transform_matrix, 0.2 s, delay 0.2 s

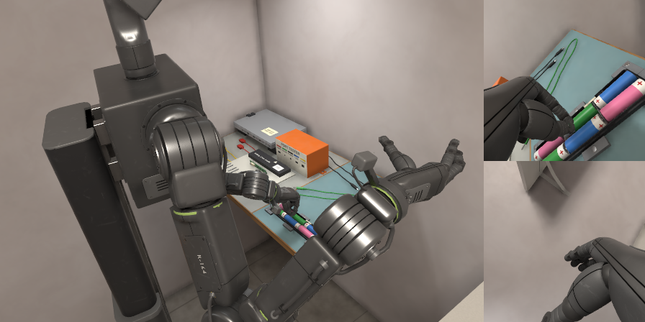R 395 -367 502, 61 78 13, 79 -60 -9, 81, tips 13 -10 103, 18 89 104, 3 90 105, -11 90 102, -24 88 86. L 391 64 50, 11 7 -99, -98 -17 -12, 0, tips 12 -38 104, 14 -45 106, 6 -37 57, -8 -35 50, -18 -34 45. Base. Camera -10 -726 805, 27 81 -52, 92 -38 -12
right matrix: -0.010 0.794 0.608 0.395 -0.160 -0.602 0.783 -0.367 0.987 -0.089 0.133 0.502; gripper: 0.081; thumb: 0.013 -0.010 0.103; index: 0.018 0.089 0.104; middle: 0.003 0.090 0.105; ring: -0.011 0.090 0.102; little: -0.024 0.088 0.086
left matrix: 0.174 -0.978 0.110 0.391 -0.983 -0.167 0.074 0.064 -0.054 -0.121 -0.991 0.050; gripper: 0.000; thumb: 0.012 -0.038 0.104; index: 0.014 -0.045 0.106; middle: 0.006 -0.037 0.057; ring: -0.008 -0.035 0.050; little: -0.018 -0.034 0.045
base: 0.000 0.000 0.000

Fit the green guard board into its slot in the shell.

right matrix: -0.011 0.794 0.608 0.395 -0.159 -0.601 0.783 -0.367 0.987 -0.088 0.133 0.502
left matrix: 0.175 -0.978 0.111 0.390 -0.983 -0.167 0.074 0.064 -0.054 -0.122 -0.991 0.053; thumb: 0.013 -0.050 0.099; index: 0.016 -0.033 0.101; middle: 0.006 -0.037 0.054; ring: -0.008 -0.036 0.048; little: -0.018 -0.035 0.043
base: 0.000 0.000 -0.001
